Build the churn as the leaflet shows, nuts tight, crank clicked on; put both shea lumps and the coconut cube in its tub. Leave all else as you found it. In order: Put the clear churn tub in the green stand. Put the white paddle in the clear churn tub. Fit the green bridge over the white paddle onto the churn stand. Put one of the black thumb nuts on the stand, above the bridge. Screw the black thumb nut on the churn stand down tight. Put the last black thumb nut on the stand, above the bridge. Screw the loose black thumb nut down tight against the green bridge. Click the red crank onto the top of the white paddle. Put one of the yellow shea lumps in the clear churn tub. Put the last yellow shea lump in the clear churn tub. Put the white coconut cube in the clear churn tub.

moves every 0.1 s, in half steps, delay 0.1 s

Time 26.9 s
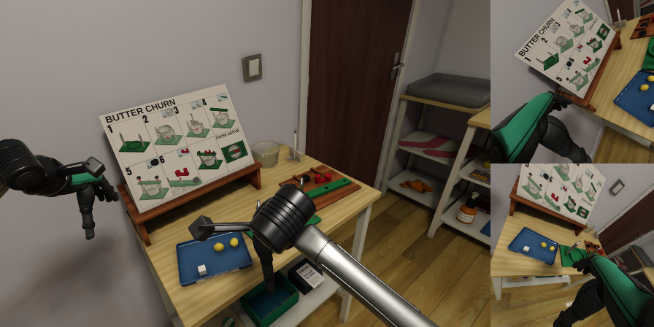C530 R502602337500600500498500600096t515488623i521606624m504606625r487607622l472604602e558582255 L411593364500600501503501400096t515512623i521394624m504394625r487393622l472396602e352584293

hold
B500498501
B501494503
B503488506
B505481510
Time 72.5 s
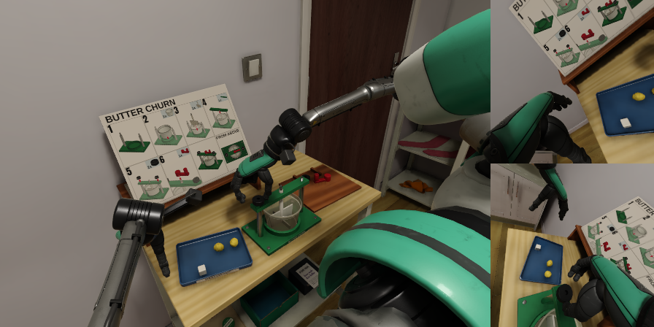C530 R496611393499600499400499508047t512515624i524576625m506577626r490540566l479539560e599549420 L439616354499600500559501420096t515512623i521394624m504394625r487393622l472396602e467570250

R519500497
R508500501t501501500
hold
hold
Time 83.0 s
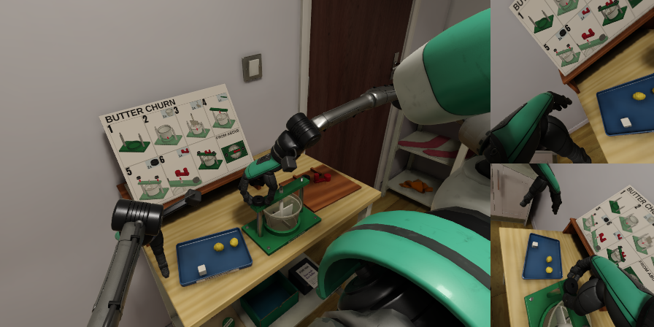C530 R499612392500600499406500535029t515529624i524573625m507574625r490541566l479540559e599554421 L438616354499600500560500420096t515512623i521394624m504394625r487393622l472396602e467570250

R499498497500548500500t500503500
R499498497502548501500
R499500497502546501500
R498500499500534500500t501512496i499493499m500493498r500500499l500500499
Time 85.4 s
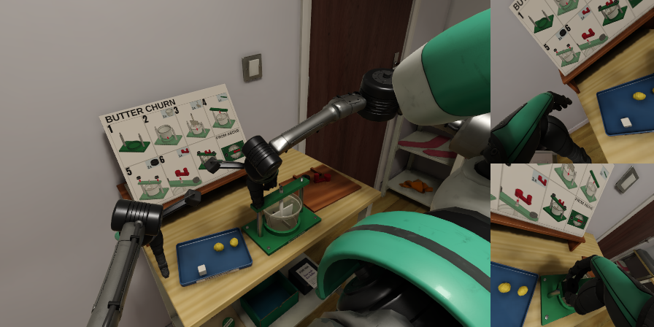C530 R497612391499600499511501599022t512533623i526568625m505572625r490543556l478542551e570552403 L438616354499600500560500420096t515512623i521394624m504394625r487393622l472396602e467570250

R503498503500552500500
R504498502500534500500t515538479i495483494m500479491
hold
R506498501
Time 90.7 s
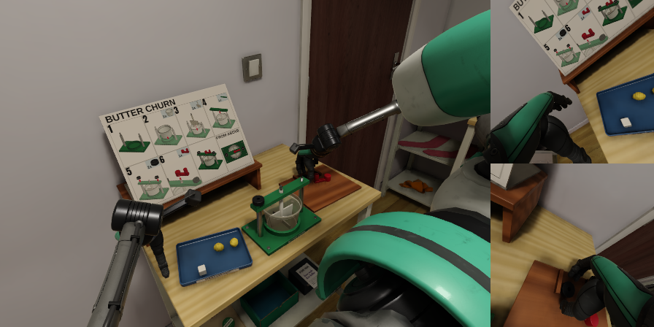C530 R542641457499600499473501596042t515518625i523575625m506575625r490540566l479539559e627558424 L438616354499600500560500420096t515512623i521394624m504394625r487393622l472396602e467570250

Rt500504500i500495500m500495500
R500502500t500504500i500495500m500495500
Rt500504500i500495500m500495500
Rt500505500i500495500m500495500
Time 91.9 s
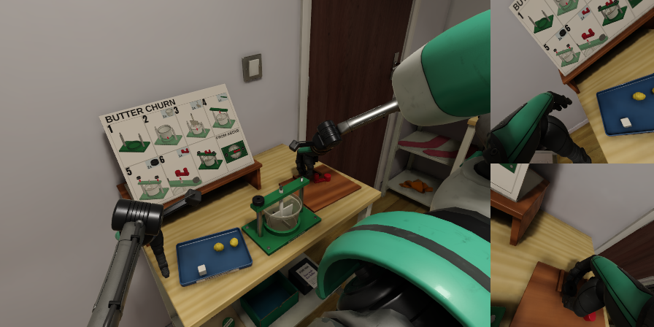C530 R540630449499600500471500596025t515527624i524566625m506567625r490540562l479540556e629554423 L438616354499600500560500420096t515512623i521394624m504394625r487393622l472396602e467570250

R481422433498490499500l500500498
R479424428498490499500r500500497l500500498e495462491
R478428425500490500500e487458490
R477430423500490500500t502515497r500501497l500501498
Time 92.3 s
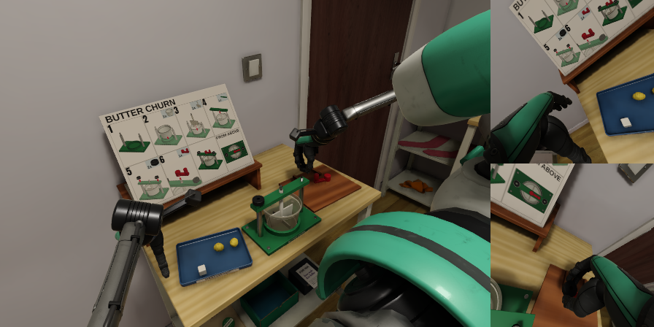C530 R536615436499600499465500593025t515526624i524565625m507567625r491540559l479540554e628546422 L439616354499600500559500420096t515512623i521394624m504394625r487393622l472396602e467570250

R477434421498490499500
R477450421498490499500
R479466428498492499500m499492498r499501498l500501499
R486492451
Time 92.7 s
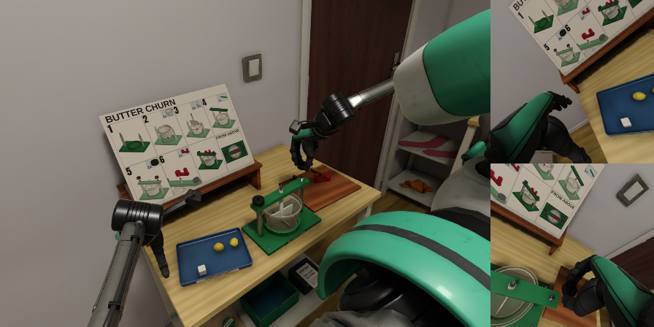C530 R531604419499600499458501591025t516526625i524565625m507566625r490541557l479541552e623540420 L439616354499600500560500420096t515512623i521394624m504394625r487393622l472396602e467570250

R493512475500498500500
R497514492r500502499l500501499
R499504497
hold
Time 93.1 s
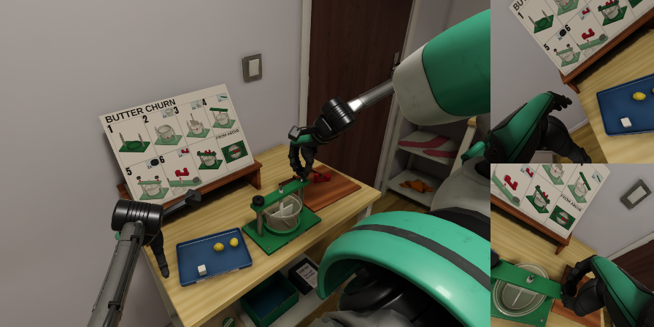C530 R530606415499600499457501590025t516526625i524565625m506566625r490543556l478542551e621540420 L439616354499600500559500420096t515512623i521394624m504394625r487393622l472396602e467570250

hold
R500508500
R503518499
R503522499
R502520501500504500500
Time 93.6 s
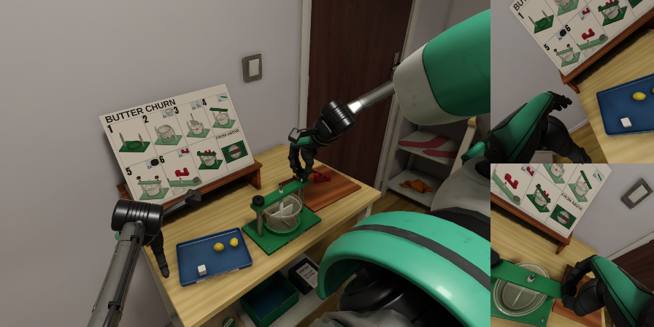C530 R530608415499600499457501590025t516526625i524565625m506566625r490543556l478542551e620541420 L438616354499600500560500420096t515512623i521394624m504394625r487393622l472396602e467570250

R500512500501516498500
R500502500500532500500
R500500500500554500500e447484491
R500500500500570500500
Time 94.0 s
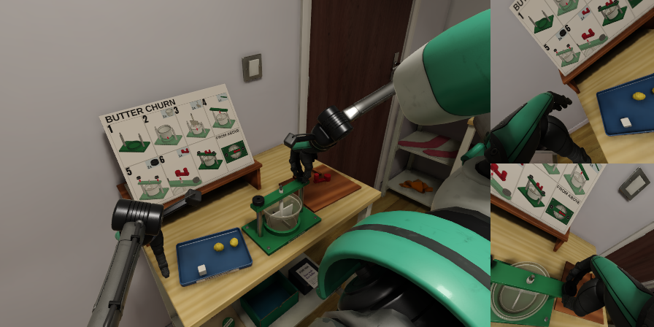C530 R530610416499600499474501596025t516526625i524565625m506566625r490543556l478542551e613540420 L438616354499600500560500420096t515512623i521394624m504394625r487393622l472396602e467570250

R500500500501576498500
R500500500501574498500
R500500500500562500500
R500500500500544500500e465498490
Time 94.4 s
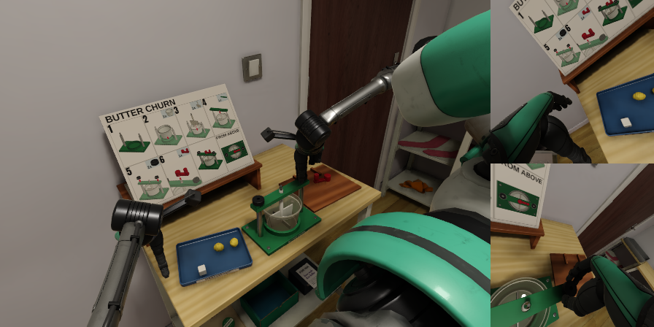C530 R530610416499600499532501595025t516526625i524565625m506566625r490543556l478542551e600540417 L438616354499600500560501420096t515512623i521394624m504394625r487393622l472396602e467570250

R500500500500524500500
hold
hold
hold
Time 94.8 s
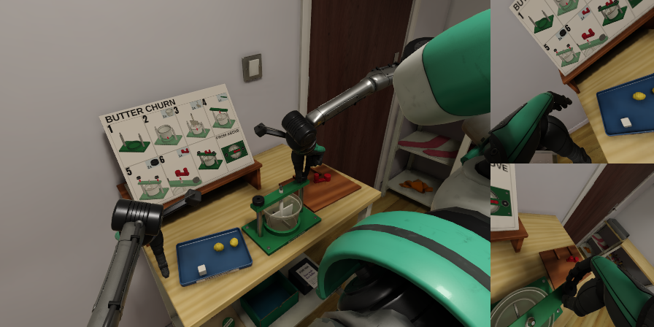C530 R530610416499600499542501591026t516526625i524566625m506567625r490543556l478542551e598540416 L439616354499600500560500420096t515512623i521394624m504394625r487393622l472396602e467570250

Rt501512497i499494499m500494498
Rt500504499i500498499m500498499
Rt500499500i500501500m500501500
Rt500499500i500501500m500501500
Rt500498500i500502500m500502500
Rt500498500i500502500m500502500
Rt500495500i500506500m500506500r500499501l500499501
Rt500492500i500509500m500508500r500499502
Rt500494500r500498506l500499504
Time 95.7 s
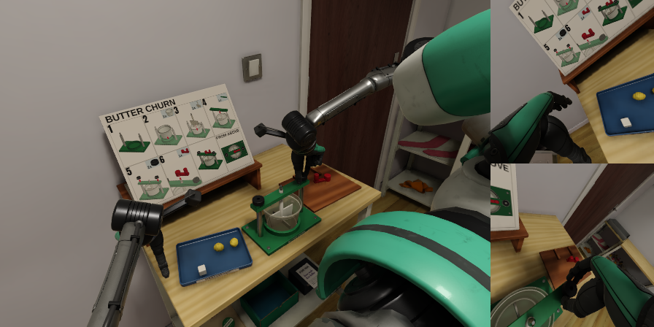C530 R530611415499600499542501591035t515521625i524571626m506572626r490543556l478542551e598540416 L438616354499600500560500420096t515512623i521394624m504394625r487393622l472396602e467570250

Rr500499504l501498506
Rr500498507
Rr500499505l500500503
R502500501500498500500l500500502
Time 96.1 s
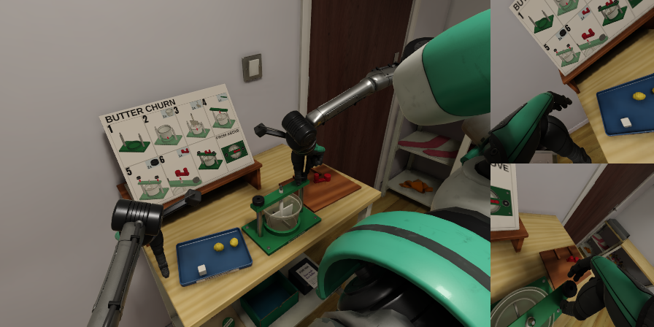C530 R530611415499600499542501591045t515517625i524576626m506577626r490540563l478539557e598540416 L438616354499600500560500420096t515512623i521394624m504394625r487393622l472396602e467570250

R506500511500490500500r500500502
R506500522500480500500
R491500531500474500500l501500501
R478500536500474500500
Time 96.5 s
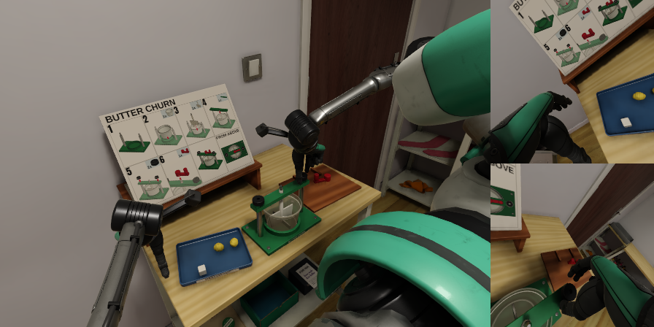C530 R530611418499600499533501595048t515514625i524576625m506577626r490540566l478540559e601540417 L438616354499600500560501420096t515512623i521394624m504394625r487393622l472396602e467570250

R486500548500474500500t500505500e520498504
R507500551500474500500t499507499
R537500531500474500500t497508499l500499500
R554500501500474500500t495506499
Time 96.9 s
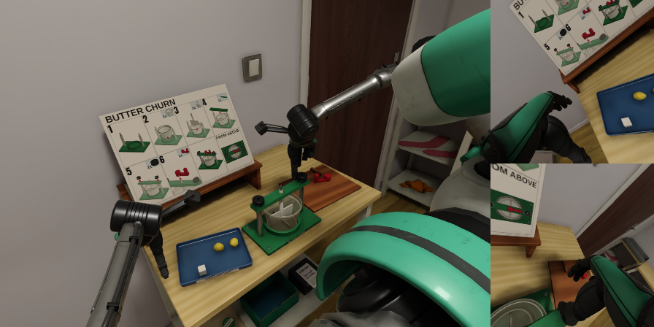C530 R529611428499600499514501599045t519517625i524576626m506577626r490540566l479540559e609540419 L438616354499600500560500420096t515512623i521394624m504394625r487393622l472396602e467570250

R538500468500472500500
R508500447500472500500t496498500
R477500453500474500500t500496501
R457500473500474500500t501495501
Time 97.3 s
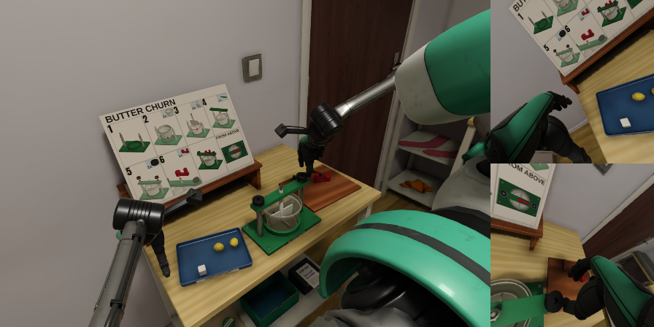C530 R534611421499600499493501600041t512521624i524576625m506577626r490540566l479539559e614539419 L439616354499600500559501420096t515512623i521394624m504394625r487393622l472396602e467570250

R450500494500474500500t504496501
R451500514499474502500t506501500
R464500534499476502500t506504500
R483500549500476500500t503507500
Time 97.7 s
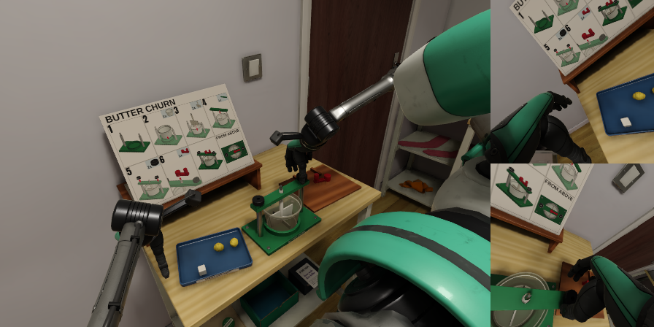C530 R524611420499600499474501596051t515511625i524576625m506577626r490540566l479539559e611540420 L438616354499600500560501420096t515512623i521394624m504394625r487393622l472396602e467570250

R518500545500474500500t500507499
R546500529499474502500t497506499
R549500493499474502500
R533502458500474500500t494496501e545498497
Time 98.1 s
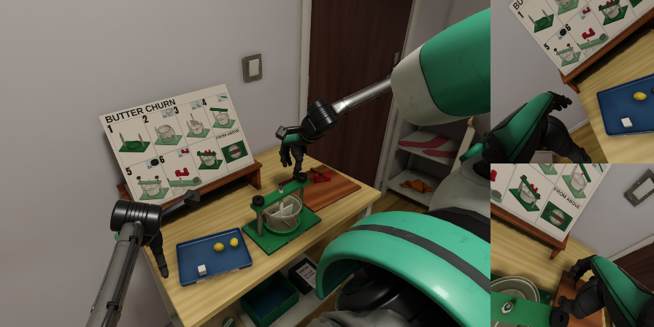C530 R529611427499600499454501589038t517524623i524576625m506577626r490540566l479539559e624543421 L438616354499600500559500420096t515512623i521394624m504394625r487393622l472396602e467570250

R503502447500474500500t497493501e512492497
R477500453500474500500t499492501
R457498469500474500500t503494501
R449500487500474500500t505499500
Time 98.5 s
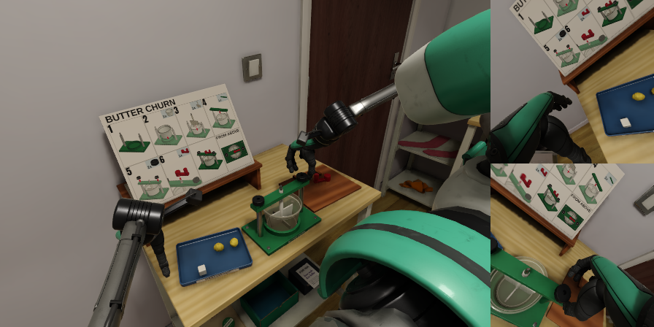C530 R528611418499600499439500579048t510514624i524576625m506577626r490540566l479539559e623542421 L439616354499600500559501420096t515512623i521394624m504394625r487393622l472396602e467570250

R451502512500474500500t506503500
R464500534500474500500t503506500
R495500548499474502500t501507500
R528500547499474502500t498506500
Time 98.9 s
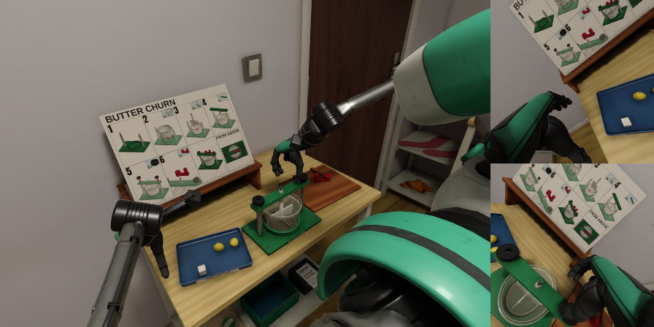C530 R519611421500600499425500566048t520514625i524576625m506577626r490540566l479539559e621544421 L438616354499600500560500420096t515512623i521394624m504394625r487393622l472396602e467570250

R549500519500474500500t494502500
R550502480500474500500t493496500
R530502454500474500500t496493500
R509500449498476499500t500492500
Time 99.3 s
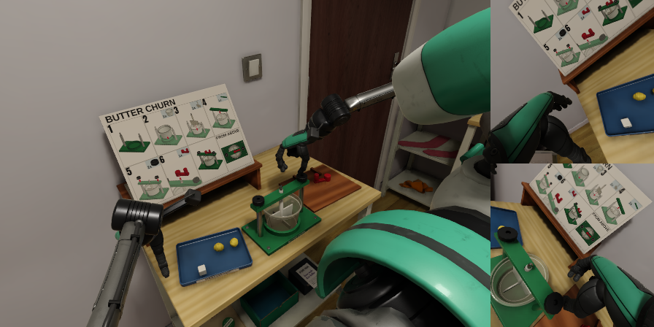C530 R528611422499600499413500550040t512522624i524576625m506577626r490540566l479539559e633547421 L439616355499600500559500420096t515512623i521394624m504394625r487393622l472396602e467570250

R508500462498486499500t504494501
R516500478t505498501e519496495
R515500491
Rt501502500
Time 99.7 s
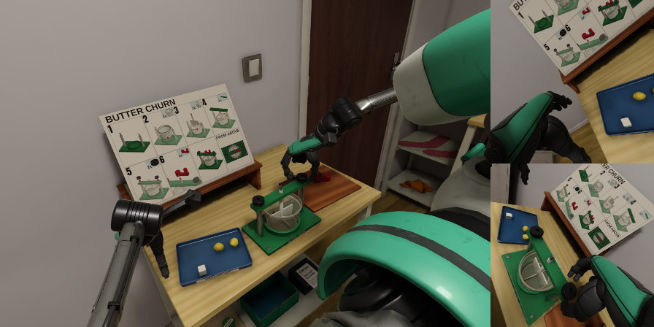C530 R530611415500600499409500542047t514515625i524576625m506577626r490540566l479539559e635546420 L438616354499600500560500420096t515512623i521394624m504394625r487393622l472396602e467570250

R502498501
hold
R497500501
R489500506
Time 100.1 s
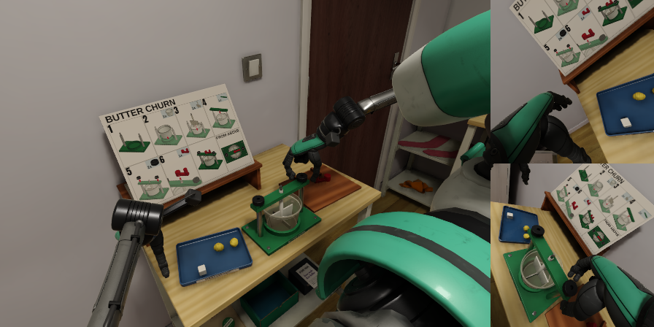C530 R530611415500600499409500542046t515516624i524576625m506577626r490540566l479539559e635546420 L438616354499600500560501420096t515512623i521394624m504394625r487393622l472396602e467570250

R476500509501498503500
R467500497
R460500487500500500500
R452498501t501506500
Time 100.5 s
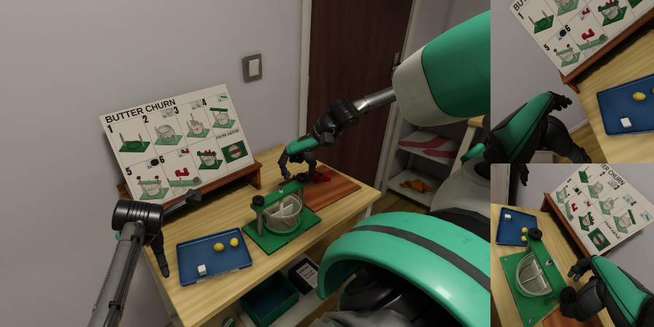C530 R525611415499600499409499542051t514511625i524576625m506577626r490540566l479539559e629545421 L439616354499600500559501420096t515512623i521394624m504394625r487393622l472396602e467570250

R452498525t500508500
R482500551t498509499
R522500561t496507499
R549500532t494503499e550502495
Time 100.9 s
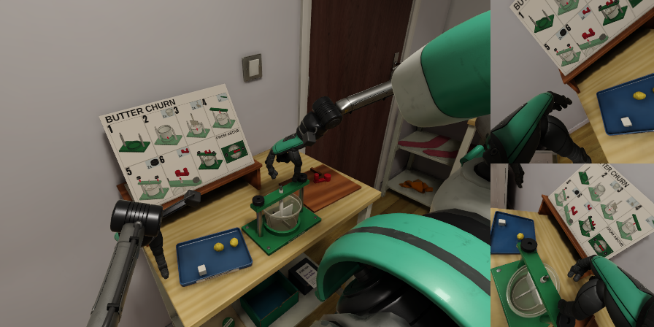C530 R520611423499600499409500542041t517521624i524576625m506577626r490540566l479539559e626547422 L438616354499600500560500420096t515512623i521394624m504394625r487393622l472396602e467570250

R558502492t495499500
R535498463t499496501
R513502454t501494501
R509500465t504495501
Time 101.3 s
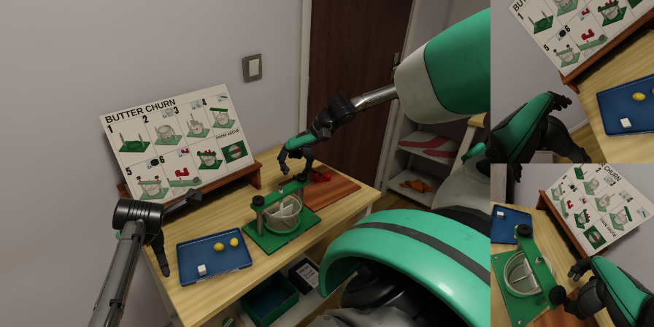C530 R528611420499600499409499542041t508520624i524576625m506577626r490540566l479539559e633546421 L439616354499600500559500420096t515512623i521394624m504394625r487393622l472396602e467570250

R517498477t508497501
R515498489t505499500
Rt502500500
Rt500501500
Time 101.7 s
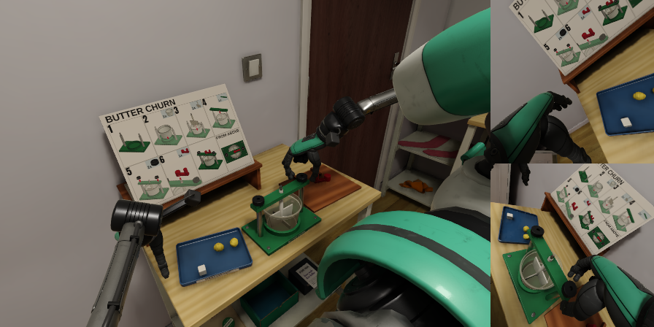C530 R530611415499600499409499542046t516516625i524576625m506577626r490540566l479539559e636547420 L438616354499600500560500420096t515512623i521394624m504394625r487393622l472396602e467570250

hold
Rt499503500i500497500m500497500
R503500499t500505500i500495500m500494500
R508500497500498500500t500505500i500495500
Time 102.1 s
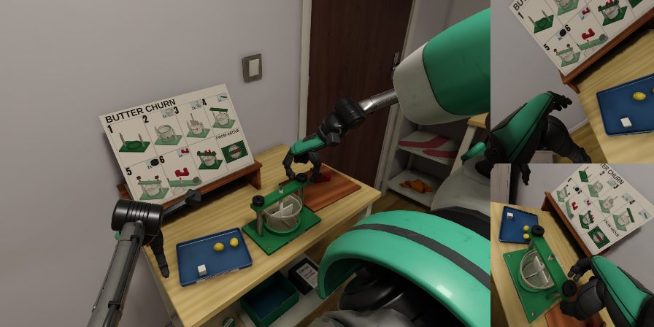C530 R530611415499600499409500542043t515518625i524575626m506575626r490540566l479539559e636547420 L438616354499600500560500420096t515512623i521394624m504394625r487393622l472396602e467570250

Rt500505500i500495500m500494500
Rt500505500i500494500m500494500
Rt500504500i500499500m500499500
Rt500505500m500500499
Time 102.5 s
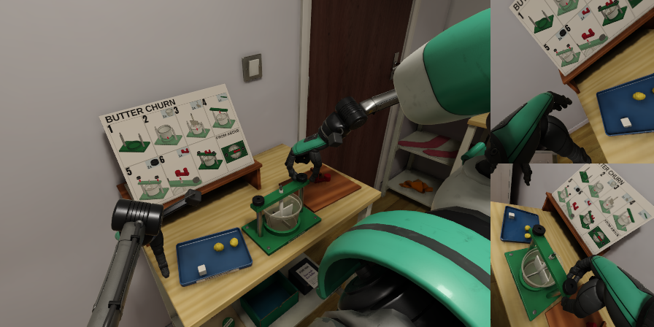C530 R531611415499600499409499541032t515524625i524570626m506570626r490540566l479539559e637547420 L438616354499600500560500420096t515512623i521394624m504394625r487393622l472396602e467570250

Rt500505500
Rt500505500
Rt500505500
R500500500500504500500t500505500
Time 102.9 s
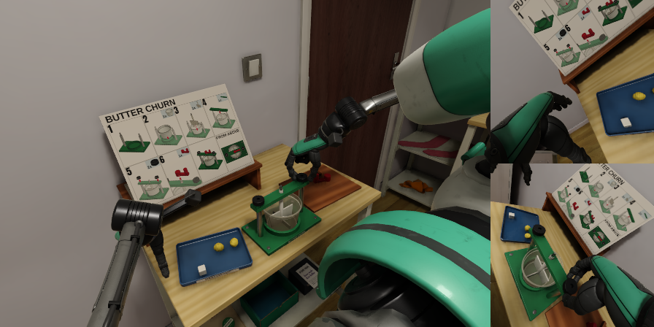C530 R531611415499600499409500541028t516529625i524572626m506572626r490540566l479539559e637547420 L439616354499600500560500420096t515512623i521394624m504394625r487393622l472396602e467570250

R500500500500520500500t500507498i499495499m500496499
R499500497500536500500t502522492i498486497m500488496r500501498l500501498
R499500497500544500500t505536482i497479493m500481492r500500497l501500497
R498500499500546500500t507539479i497477492m499479491l501501497
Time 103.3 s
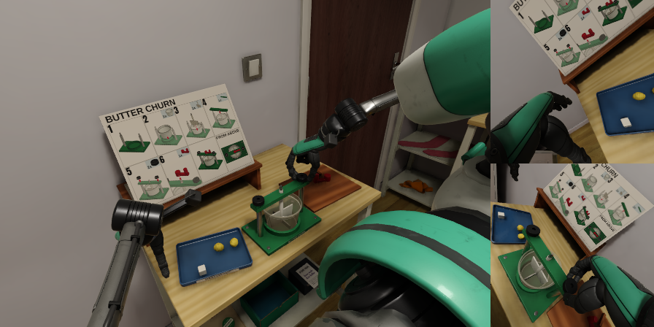C530 R531611415499600499418500557024t513532624i524570626m506571625r490540565l479539558e633546421 L439616354499600500560501420096t515512623i521394624m504394625r487393622l472396602e467570250

R498498499501548498500t508539479i497477492m499478491r500500497l501501498e456480501
R498498499501548498500i496478493r500500497l500500498
R497498501500548500500t510539480r500500497l500500498
R499498502500548500500r500500497l500500498
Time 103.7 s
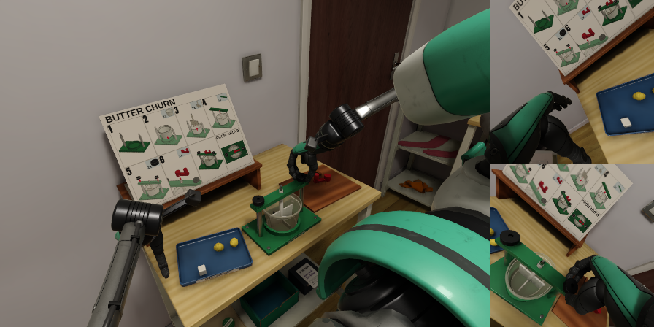C530 R531611414499600499442500581022t511532624i525568625m506571625r490540561l479540555e624542421 L438616354499600500560500420096t515512623i521394624m504394625r487393622l472396602e467570250

R500498500500548500500e449482493
R500498500501548498500t513540479r500501497l500501498
R499498502501548498500
R497498501500544500500
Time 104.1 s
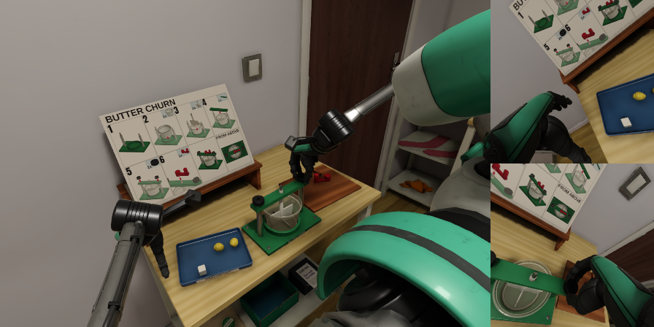C530 R530611414499600499474501596022t508533623i525568625m506570625r490541558l479540553e613540419 L438616354499600500560500420096t515512623i521394624m504394625r487393622l472396602e467570250

R500498500500528500500t517540479r499501499l500501499
hold
hold
Rt517540478r500501499
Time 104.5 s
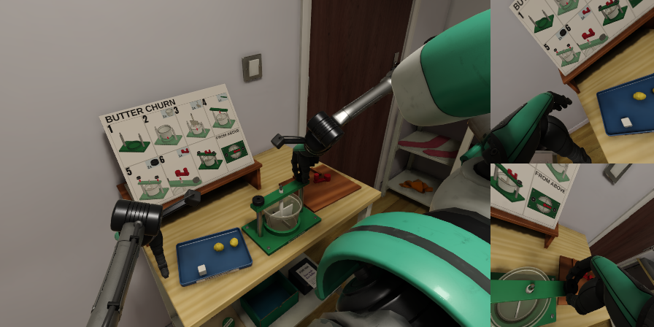C530 R530611414499600499489501599022t510532624i525567625m506570625r490542557l478542552e610539419 L438616354499600500560500420096t515512623i521394624m504394625r487393622l472396602e467570250

R502498501500506500500
R500498500500524500500
R499498502500544500500
R499498502500552500500
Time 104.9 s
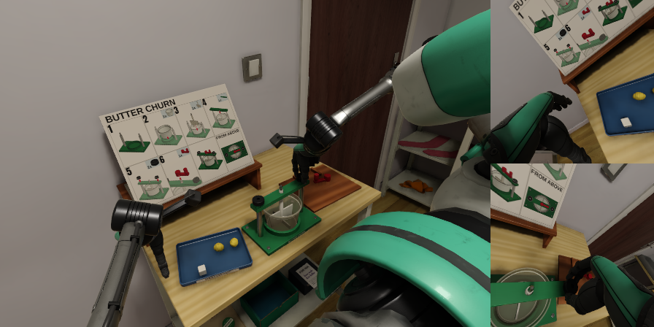C530 R530611414499600499501501600022t512532624i525567625m506570625r490542556l478542551e605540418 L438616354499600500560500420096t515512623i521394624m504394625r487393622l472396602e467570250

R499498502500552500500t516541478r500501499
R502498501500534500500
hold
Rt519541477m499477490
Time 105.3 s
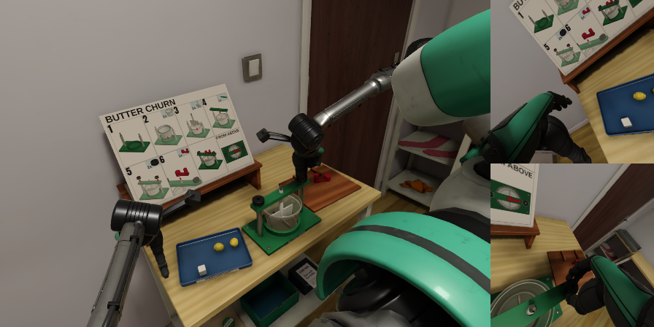C530 R529612414499600500528501596022t510532624i525566625m506571625r490543556l478542551e600540417 L438616354499600500560500420096t515512623i521394624m504394625r487393622l472396602e467570250

hold
R502500501500506500500
R502500501500526500500
R502500501500546500500e465492485
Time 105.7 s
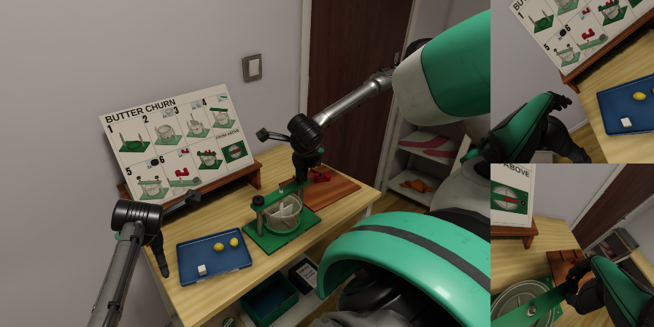C530 R529612414499600500535501594021t510532624i525567625m505570625r490543556l478542551e598541417 L438616354499600500560501420096t515512623i521394624m504394625r487393622l472396602e467570250

R501500503498554499500t520541476i495479492e459474474
R501500503498552499500e462470471
R504500502500536500500
R508498492t493526485i498485494m501480492
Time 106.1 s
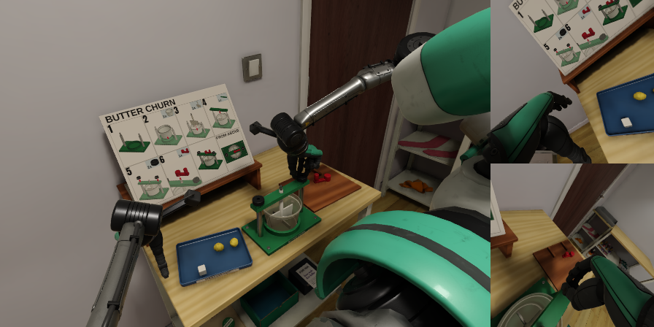C530 R529612417499600500564500577000t531561610i522559623m505565624r490543556l478542551e591536412 L438616355499600499559500420096t515512623i521394624m504394625r487393622l472396602e467570250

Rt490507499i499486495m501482493
hold
Rt490507498i499485495m499484493
Rt490508496i498483494m498482492
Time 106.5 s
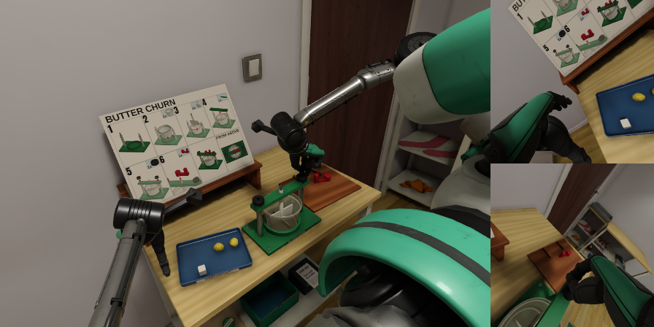C530 R530612417499600501565500576000t531563612i522560624m508563624r490543556l478542551e592536412 L439616355499600500559500420096t515512623i521394624m504394625r487393622l472396602e467570250

Rt495507496i498482493
Rt494498502i500489496m498488495r500499502l500500501
Rt490475510i501503500m499502499r500499504l500500503
Rt489461512i502516502m500513501r500497507l501497506
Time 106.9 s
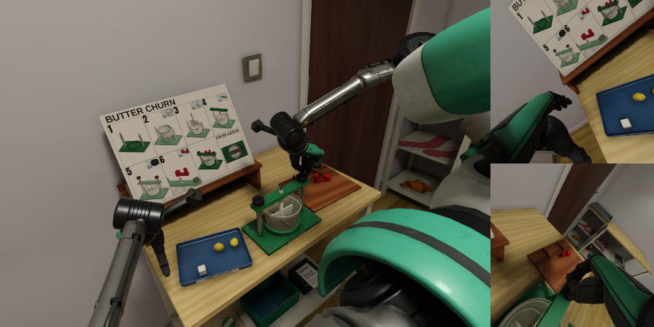C530 R530612417499600501565500576000t530560613i522560624m507564625r490542558l478542552e591536412 L439616355499600499559500420096t515512623i521394624m504394625r487393622l472396602e467570250

Rt489456511i502518502m500514501r500499505l501498506
Rt487457509i502514502m500512501
Rt485454508i501505500m500504500r500500502l500500502
Rt483452507i500500499r500500502l500500502
